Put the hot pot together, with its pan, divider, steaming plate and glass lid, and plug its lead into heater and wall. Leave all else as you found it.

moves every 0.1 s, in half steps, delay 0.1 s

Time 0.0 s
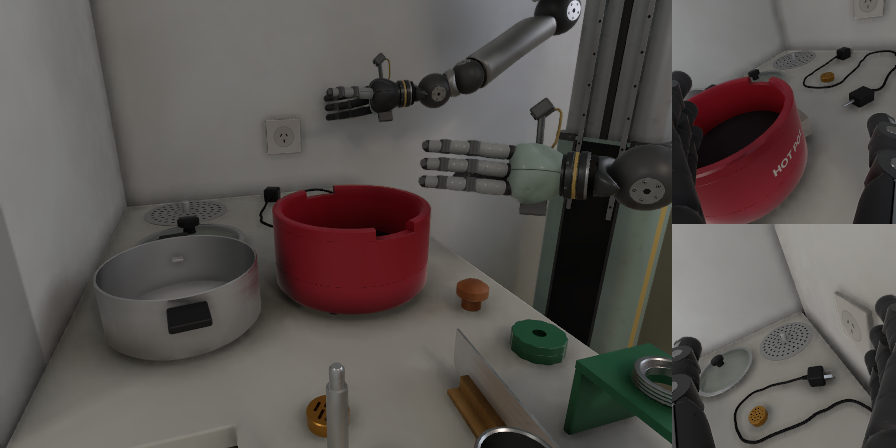C520 R498518508401507492495529596126t500425645i523574647m500574647r477574647e631472537 L540536405414507551550533580126t500576645i523426647m500426647r477426647e657489397

hold
R501498501 L500498500
Re503506503 Le506508503
R500498500e506512503 L501496501e510516507
Re507518504 Le514524508
Re511522506 L501498501e514528508
R501498501e511524506 Le514534508
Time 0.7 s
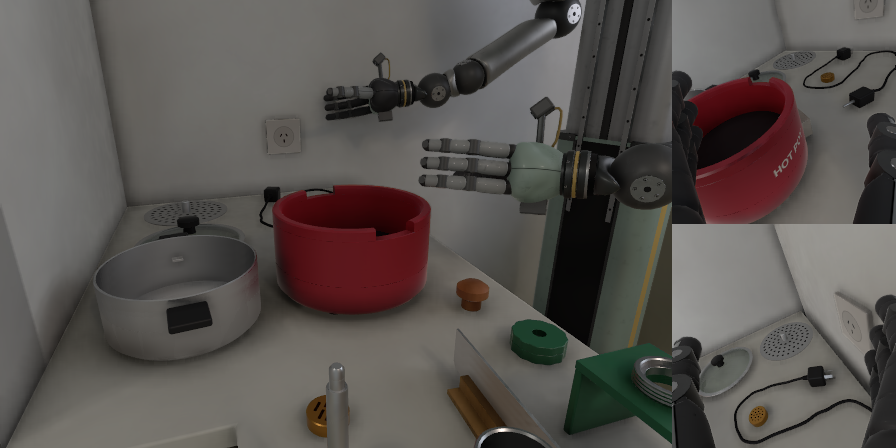C520 R498518508401507492495529596126t500425645i523574647m500574647r477574647e632475537 L540536405414507551550533580126t500576645i523426647m500426647r477426647e659492398

Re513526507 Le514536508
Re510528507 Le514536508
Re508526506 Le511534508
Re508522506 Le508530506
R501500501e507520504 L500500500e507526504
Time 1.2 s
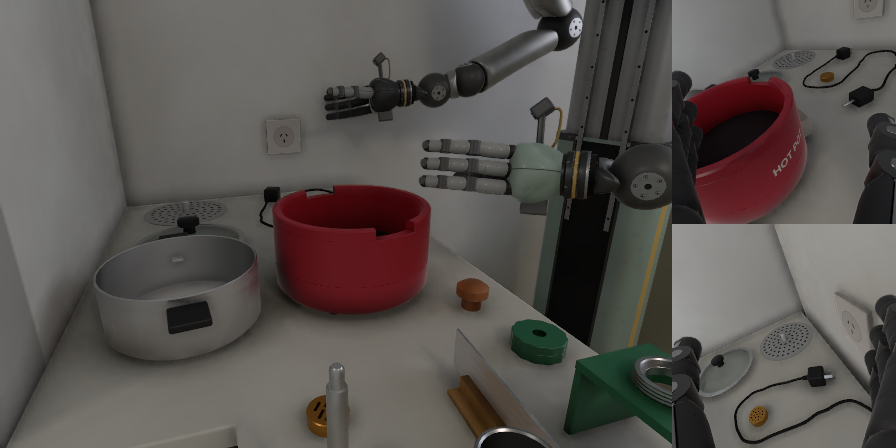C520 R498518508401507492495529596126t500425645i523574647m500574647r477574647e635482539 L540536406414507551550533580126t500576645i523426647m500426647r477426647e663501401

Re504516501 Le504520504
R500502500 L499500501
hold
L500500500
hold
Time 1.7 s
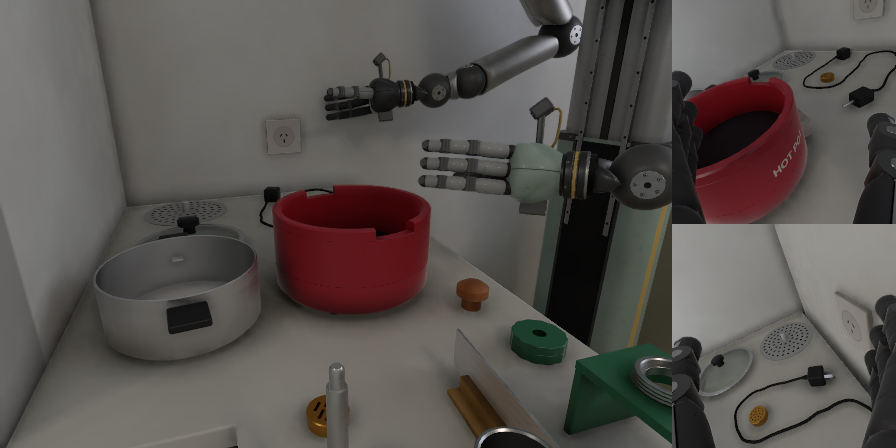C520 R498518508401507492495529596126t500425645i523574647m500574647r477574647e636485539 L540536406414507551550533580126t500576645i523426647m500426647r477426647e664506402

hold
R490504482500494494500t500502500i500498500m500498500r500498500 L487494484503492492500t500497500i500503500m500503500r500503500
R476508459499488487500t500506500i500494500m500494500r500494500 L470486468507484482500t500494500i500506500m500506500r500506500
R462514436499482482500t500509500i500491500m500491500r500491500 L460482458508480477500t500491500i500509500m500509500r500509500
R453520419499478479500t500511500i500489500m500489500r500489500 L457484452508478475500t500489500i500510500m500510500r500510500
R449522410501476476500t500510500i500489500m500489500r500489500 L453486451508476472500t500490500i500511500m500511500r500511500
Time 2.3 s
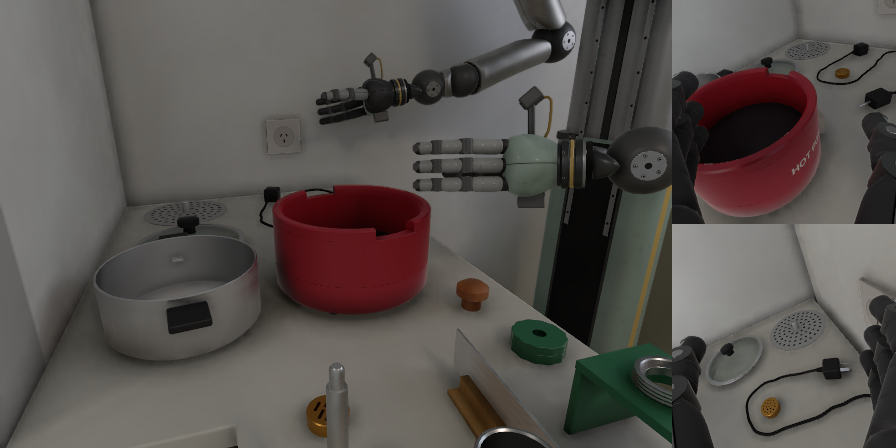C520 R492521497403517482488530595117t500432646i523566647m500566647r477566647e627492540 L533533398410516541544522587118t500569645i523434647m500434647r477434647e661507404

R450522405504476476500t500508500i500489500m500489500r500489500 L452486449508474472500t500492500i500511500m500511500r500511500
R452522407506476477500t500506499i500489499m500489499r500489499 L449488449507474473500t500494500i500511500m500511500r500511500
R452522407506478477500t500506499i500489499m500489499r500489499 L448490451507476473500t500494500i500511500m500511500r500511500
R452522407507480479500t500506500i500489500m500489500r500489500e402544476 L446494452507476473500t500494500i500511500m500511500r500511500
R453522405511480480500t500508499i500489500m500489500r500489500 L446496452506476472500t500493500i500511500m500511500r500511500
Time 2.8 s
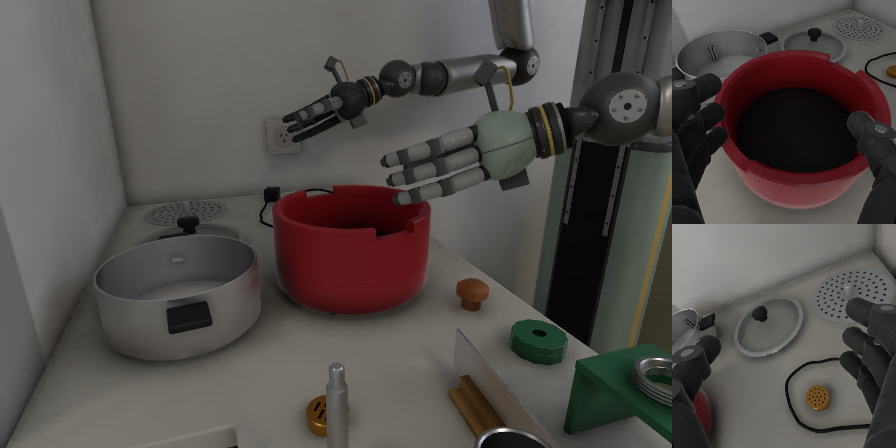C520 R478528471415538464475531592090t500442645i523550646m500550646r477550646e603505535 L519531383410537522526506596091t500558646i523450647m500450647r477450647e648509403

R455522407513482482500t500509499i500494500m500494500r500494500 L445498453506476472500t500492499i500505500m500505500r500505500
R456522405514484483500t500510500i500495500m500495500r500495500 L442500453506474472500t500491499i500505500m500505500r500505500
R457522404516484482500t500510500i500497500m500497500r500497500 L438506452504474473500t500490500i500504500m500504500r500504500
R459522405518486482500t500501500i500498500m500498500r500498500e402508431 L436510453503474475500t500494500i500500499m500500499r500500499
R457522404520488483500t500511500i500492500m500492500r500492500e398500427 L433514453503474475500t500493500i500505500m500505500r500505500
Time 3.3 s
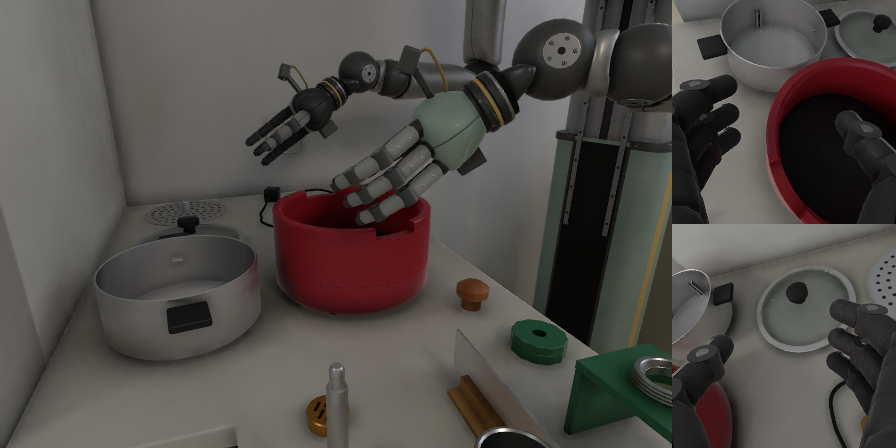C520 R465535444429557458465524591069t500454645i523541646m500541646r477541646e577511519 L502533369419559504503496600071t500547645i523459647m500459647r477459647e627509397

R457522404521490484500t500499500i500499500m500499500r500499500e401490421 L431518456501474473500t500501500i500501500m500501500r500501500
R459522402523494483500t500503500e398478415 L428522456501472473500t500499500
R460522401524496484500t500502500 L424528458501472476500t500499500i500501500m500501500r500501500
R462522402525496486500 L421536458500472477500t500486498i500506499m500506499r500506499
R466522410525498486500 L424538461499472479500t500499500i500499500m500499500r500499500
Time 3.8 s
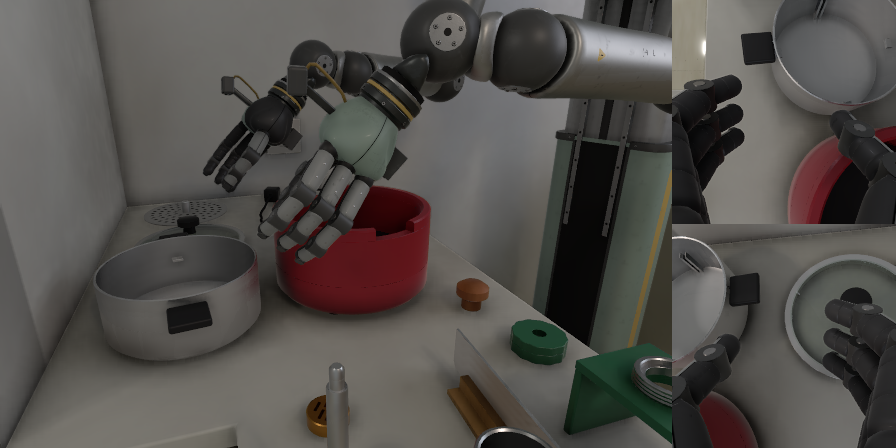C520 R453543417442575467461510592064t500457645i523539646m500539646r477539646e550504495 L482540357437577488476496597066t500545645i523461647m500461647r477461647e602500389

R473516428521500487500 L438532469497478483500t500499500i500499500m500499500r500499500
R482510453514502491500 L459524479497486489500t500503500
R494502477507502496500 L482510490499492496500t500501500
Li500499500m500499500r500499500
L504498504
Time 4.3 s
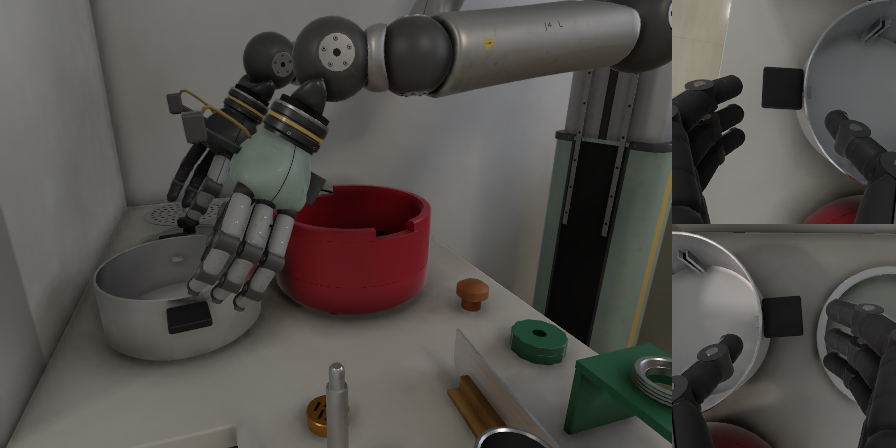C520 R448547402449583479462500593063t500459645i523539646m500539646r477539646e539493481 L469547350449583479462500592062t500541645i523461646m500461646r477461646e587491386

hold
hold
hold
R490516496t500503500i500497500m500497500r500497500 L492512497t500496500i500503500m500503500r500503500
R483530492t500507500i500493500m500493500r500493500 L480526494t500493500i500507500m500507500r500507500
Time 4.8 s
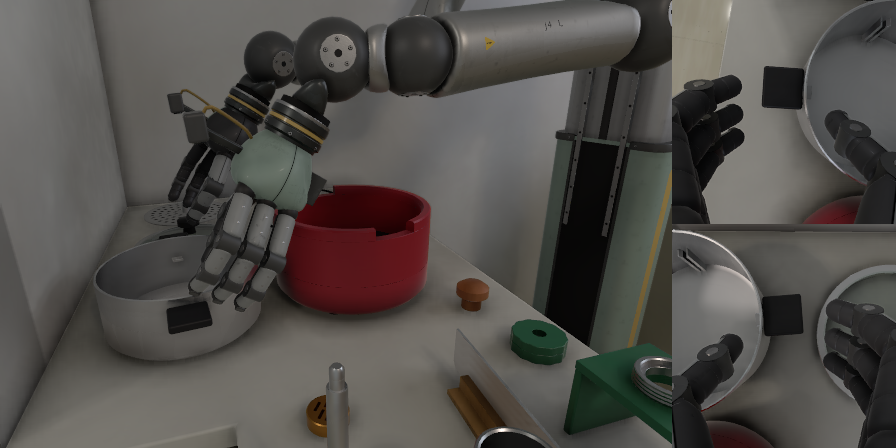C520 R447547402449583479462500592063t500459645i523539646m500539646r477539646e539493480 L469547350449583479462500592063t500541645i523461646m500461646r477461646e586490386

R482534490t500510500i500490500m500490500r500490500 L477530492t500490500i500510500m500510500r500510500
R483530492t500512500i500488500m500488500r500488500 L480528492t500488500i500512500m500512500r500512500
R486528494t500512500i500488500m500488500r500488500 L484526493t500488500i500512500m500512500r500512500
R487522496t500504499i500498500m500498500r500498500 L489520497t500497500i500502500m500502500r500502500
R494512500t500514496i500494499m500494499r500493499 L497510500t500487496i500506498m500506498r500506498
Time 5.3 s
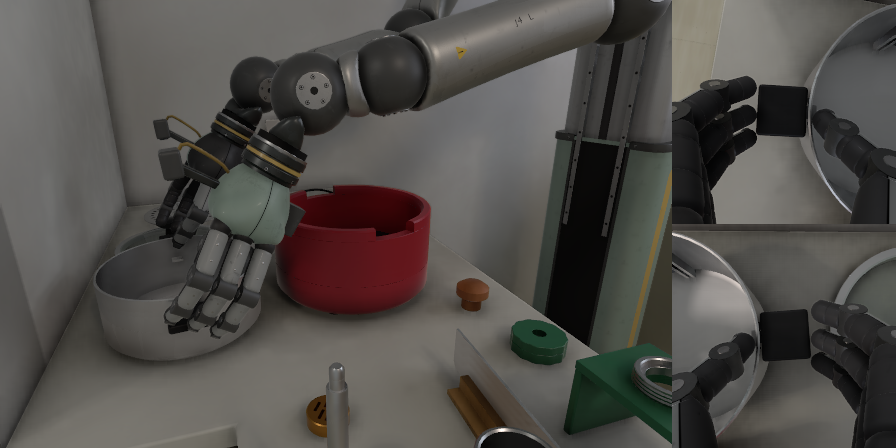C520 R442556400449583479462500592040t500470645i523527647m500527647r477527647e535487474 L463555347449583479462500592040t500530645i523473647m500472647r477473647e577482385

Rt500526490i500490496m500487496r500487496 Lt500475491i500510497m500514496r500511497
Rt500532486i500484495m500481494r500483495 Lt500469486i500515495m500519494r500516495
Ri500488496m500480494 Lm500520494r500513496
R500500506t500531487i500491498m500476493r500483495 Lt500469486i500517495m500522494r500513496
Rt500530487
